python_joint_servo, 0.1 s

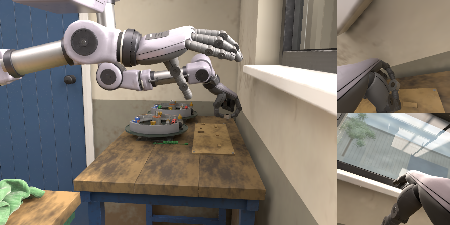R joints -37 8 140 6 -20 19, 381 -256 310, 70 26 -67, 71 -17 68, 96, tips 15 -12 123, 26 105 124, 5 106 125, -16 106 122, -40 102 103. L joints -3 -1 101 -18 -66 31, 461 314 109, 0 0 -100, -88 -47 0, 12, tips 16 -27 108, 22 -63 109, 5 -44 63, -12 -41 57, -27 -39 52. Torso joints 618. Base. Camera 367 -834 346, -11 98 -19, 99 11 0
right.servo_j([-0.649, 0.144, 2.449, 0.102, -0.345, 0.328])
right.gripper.move(0.096)
right.move_thumb(0.015, -0.012, 0.123)
right.move_index(0.026, 0.105, 0.124)
right.move_middle(0.005, 0.106, 0.125)
right.move_ring(-0.016, 0.106, 0.122)
right.move_little(-0.040, 0.102, 0.103)
left.servo_j([-0.044, -0.012, 1.767, -0.323, -1.154, 0.533])
left.gripper.move(0.012)
left.move_thumb(0.016, -0.027, 0.108)
left.move_index(0.022, -0.063, 0.109)
left.move_middle(0.005, -0.044, 0.063)
left.move_ring(-0.012, -0.041, 0.057)
left.move_little(-0.027, -0.039, 0.052)
torso.move(0.618)
base.move(0.000, 0.000, 0.000)

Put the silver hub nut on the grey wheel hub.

right.servo_j([-0.651, 0.144, 2.450, 0.101, -0.345, 0.329])
left.servo_j([-0.045, -0.011, 1.768, -0.323, -1.155, 0.533])
left.gripper.move(0.000)
left.move_thumb(0.017, -0.033, 0.106)
left.move_index(0.021, -0.056, 0.106)
left.move_ring(-0.012, -0.043, 0.056)
left.move_little(-0.027, -0.040, 0.051)
